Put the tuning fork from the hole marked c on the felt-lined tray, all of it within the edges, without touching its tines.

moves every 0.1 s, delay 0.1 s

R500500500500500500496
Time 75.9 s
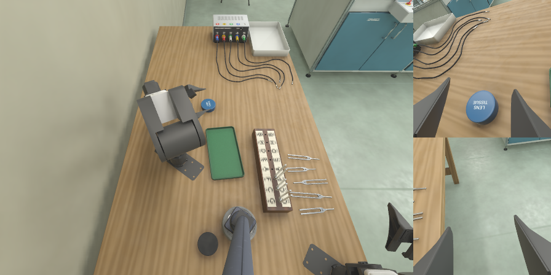C558 R640629273517549585598481491075 L506630373577538551519563425075

R489503503498497501500
R473507509496492503497
R457508515494485504500
R444508520493480504496
R441505520492477503500
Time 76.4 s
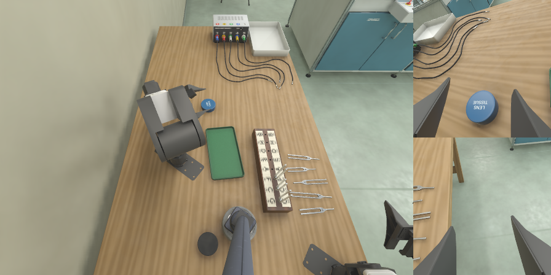C558 R633629277508551586598481502064 L506630373577538551519563425075

R444501519492476501497
R448499516492475501500
R452499514492475501496
R457498511492475500500
R460497510493475499497
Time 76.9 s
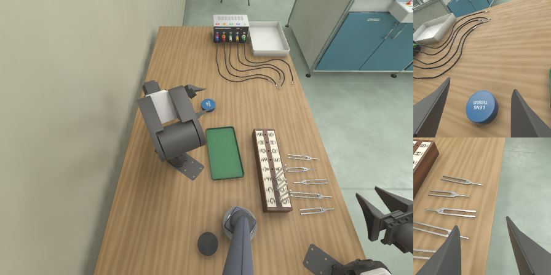C558 R615629284483555581594484530057 L506630373577538551519563425075

R461499508493475499500
R462501507493475499496
R463501506493474498500
R465501504494474497497
R467502503494474497500
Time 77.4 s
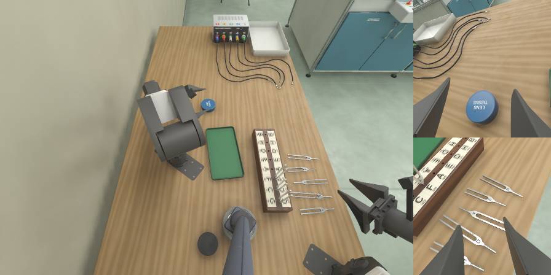C558 R600628289459559569580487559047 L506630373577538551519563425075

R467503502495474497496
R467505501495474497500
R467506501495474497497
R468507500495473497500
R469508500495473497496
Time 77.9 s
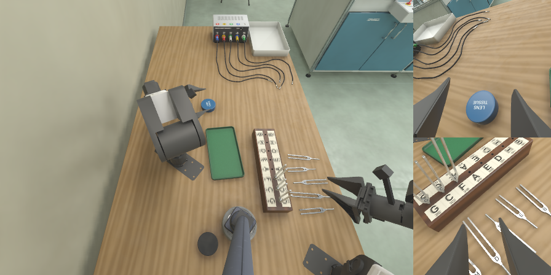C558 R587629290440562550557491581040 L506630373577538551519563425075

R470509500495473496500
R469510498496473496497
R469512499497474496500
R470514500498474496500
R471516502499475496500
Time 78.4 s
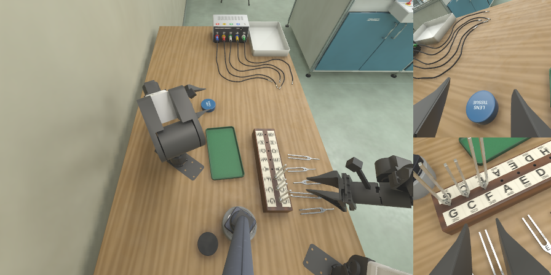C558 R574632291428565525528495596033 L506630373577538551519563425075

R473517504500476496500
R477516504500480496500
R482514503501484496500
R489511503501489497500
hold
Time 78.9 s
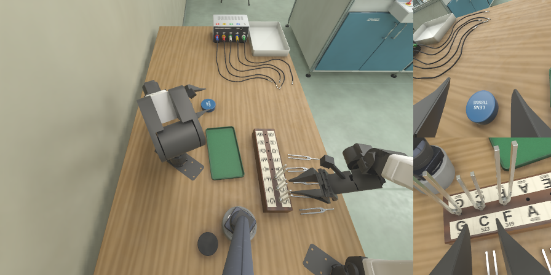C558 R564637291425566504504499600033 L506630373577538551519563425075

hold
hold
hold
R494506506503500501500
R487509505502503503500
R481514504501504504500
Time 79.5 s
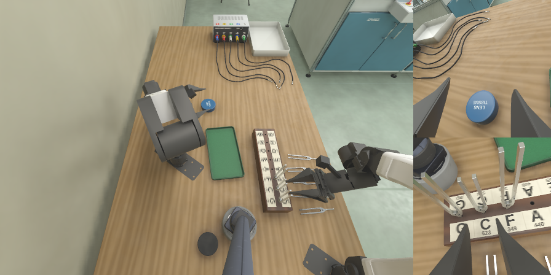C558 R563638291425566502501498600033 L506630373577538551519563425075

R478517499498504505500
R481514499497503505500
R486510501498502504500
R490506502
R493505500498501503500
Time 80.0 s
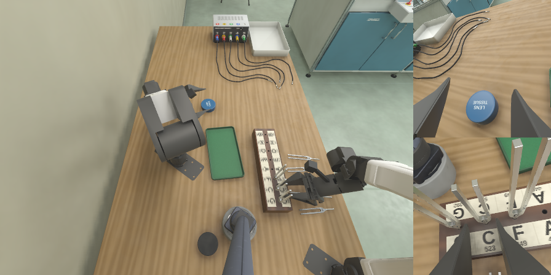C558 R557643290424564502503499600033 L506630373577538551519563425075

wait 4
R497500499500500501500
R497496501503500501500
R497495501504500501500
hold
R497495500
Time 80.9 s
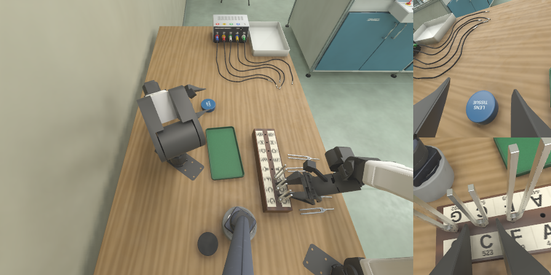C558 R556643291423564503503498600033 L506630373577538551519563425075

hold
hold
hold
R497497499501500502496
hold
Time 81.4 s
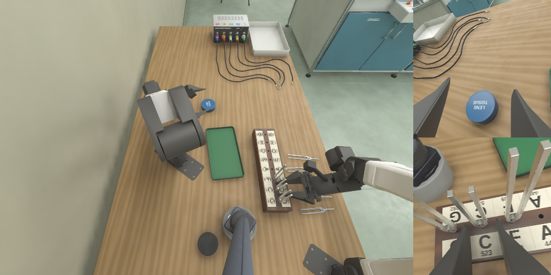C558 R556643291423564504503497600033 L506630373577538551519563425075

R497497499501500502496
hold
R497497499502500502496
hold
R497496499502500502496
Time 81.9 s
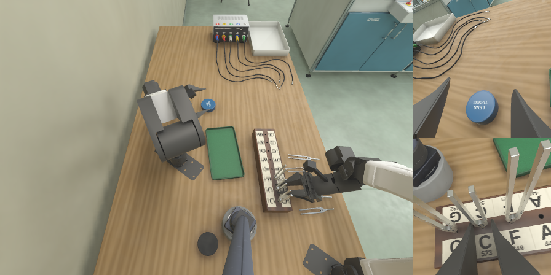C558 R556643291423564504503497600022 L506630373577538551519563425075

hold
R497496499501500502496
hold
R497496499501500502496
hold
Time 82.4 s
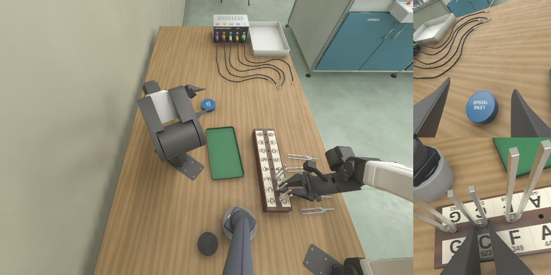C558 R556643291423564504503497600015 L506630373577538551519563425075

R497496499501500502496
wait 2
R497489500500500502500
R497481501499500502500
R497474500
R497467500499500502500
R496464500
R496465500
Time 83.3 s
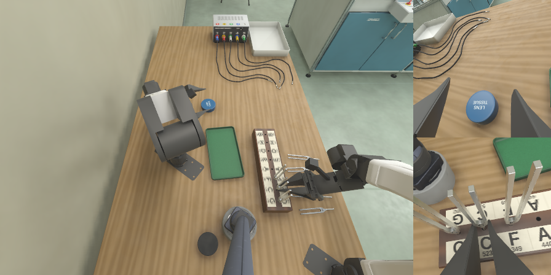C558 R556639291423563504503497600014 L506630373577538551519563425075

R496469501501500501500
R497473502
R497479501
hold
R497488500500500502500
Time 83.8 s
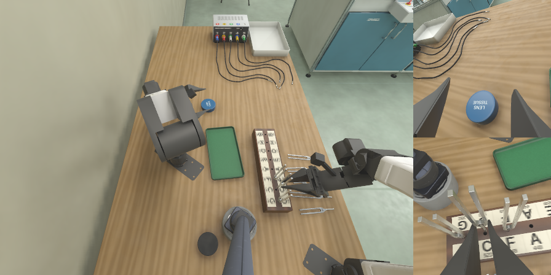C558 R556632291423564504502496600014 L506630373577538551519563425075

hold
hold
R515492498500500493500
R532494496499500485500
R545495502497498477500
R550496509496495472500
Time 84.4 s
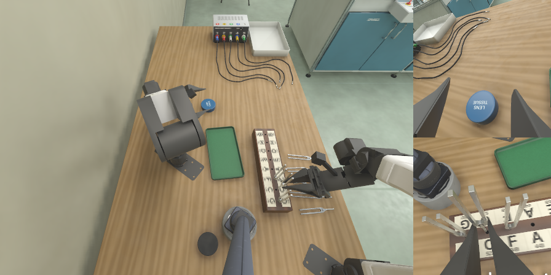C558 R558631291424565503503498600014 L506630373577538551519563425075

R542496514496490470500
R533500517495486470500
R526504516494484470500
R521505516496483471500
R515504516497481472500
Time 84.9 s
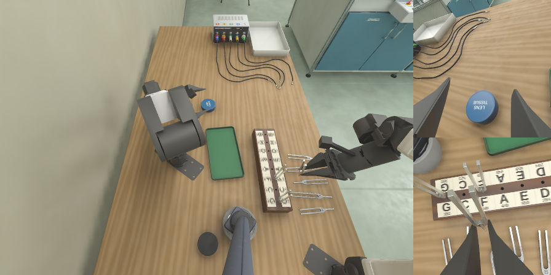C558 R572628300447585501497497600014 L506630373577538551519563425075

R512504517498481473500
R509505518499480474500
R506505519500480475500
R503506519501479475500
R500506519502479476500
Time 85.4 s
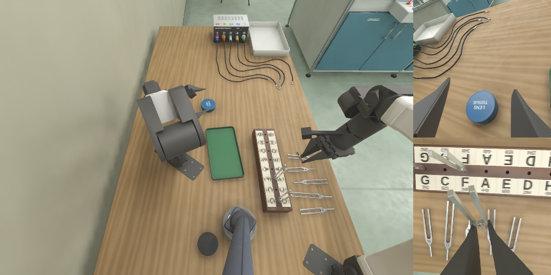C558 R574628310473596496476498597014 L506630373577538551519563425075

R497507519504478476500
R495508520505478477500
R492509524508478478500
R488509530510479479500
R485509531512478480500
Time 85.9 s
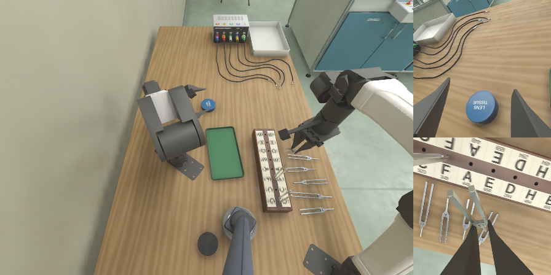C558 R569629318497600500453499588014 L506630373577538551519563425075

R481508531513478481500
R478507531514478482500
R475507532515477482500
R472507533517477483500
R470509532517477484500
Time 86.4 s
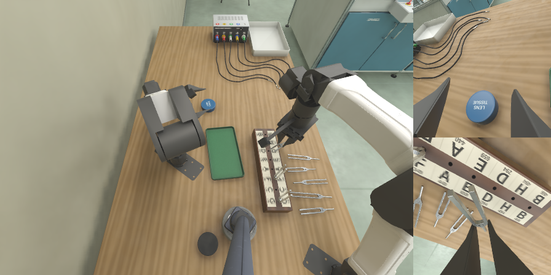C558 R561631326514598513433500574014 L506630373577538551519563425075

R469513529516477485500
R467517527516477486500
R464517527517477487500
R460517526517477488500
R457519522517477488500
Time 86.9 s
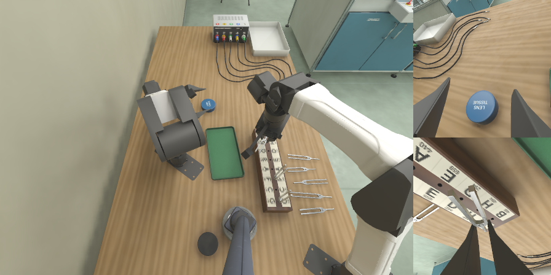C558 R548633332522592534416500554014 L506630373577538551519563425075

R454523520517476489500
R452526517517476490500
R450527514516476491500
R451529512515478493500
R453531509513480494500
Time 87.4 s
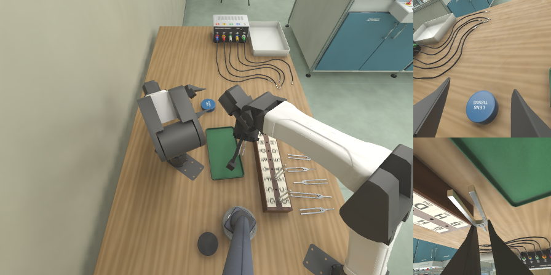C558 R531638335517582555404501529014 L506630373577538551519563425075

R462535504508483497500
R471536500503487498500
R483531500500491498500
R491524499
R495518499
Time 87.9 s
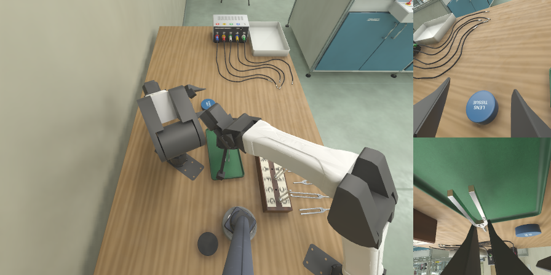C558 R518646335508576564401501511014 L506630373577538551519563425075

hold
hold
hold
R491500502503499505500
R486489506507500511500
R486492506509500514500
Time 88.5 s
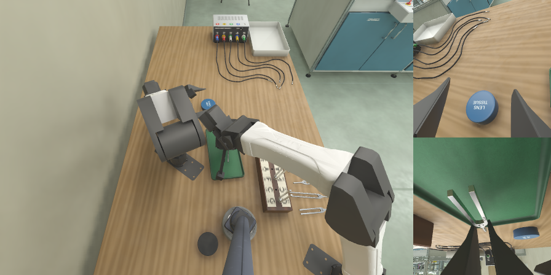C558 R518647336507576565401501510014 L506630373577538551519563425075

R488497503509500515500
R490503501507500512500
R491507501504500509500
R490503503
R493502502502500506500
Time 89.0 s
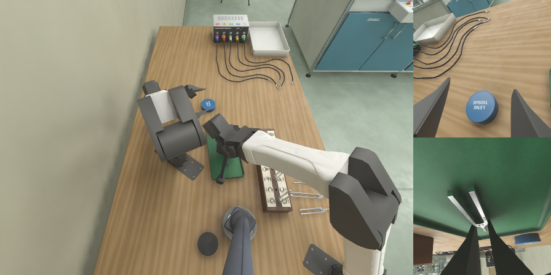C558 R518653335504574568401496510014 L506630373577538551519563425075

hold
R496502498
hold
hold
R497502497499500503523
hold
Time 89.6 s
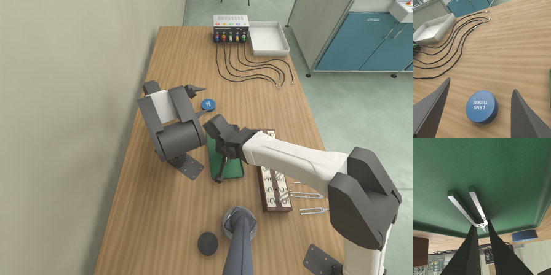C558 R517653336502572569401493510014 L506630373577538551519563425075

R497502497499500503500
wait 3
R497482497501500504500
R497464497502500504538
R502453496505501504500
R507443495507501503500
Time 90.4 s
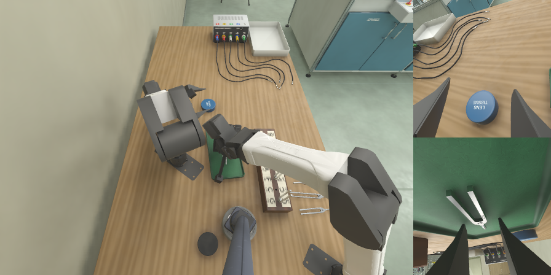C558 R517652336502572569401493510051 L506630373577538551519563425075

R506433496511501506500
R507432495514501507500
R512445488510501505500
R515462483
R512476485
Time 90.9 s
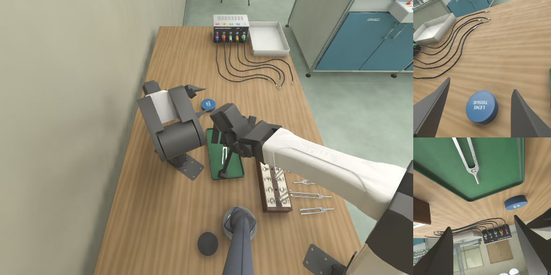C558 R519632335498565576402485510075 L506630373577538551519563425075

R509487489502501499500
hold
hold
R505494495501501499500
R505494495
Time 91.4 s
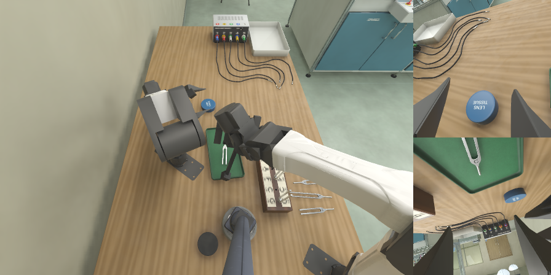C558 R520629333497564577402484509075 L506630373577538551519563425075

hold
hold
hold
hold
hold
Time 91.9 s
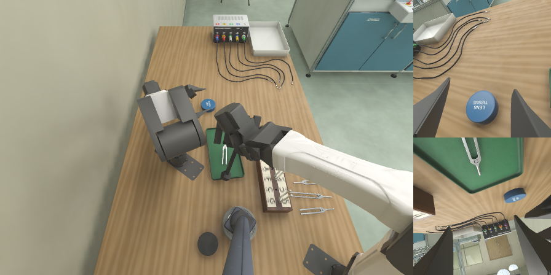C558 R520629333497564577402484509075 L506630373577538551519563425075

done
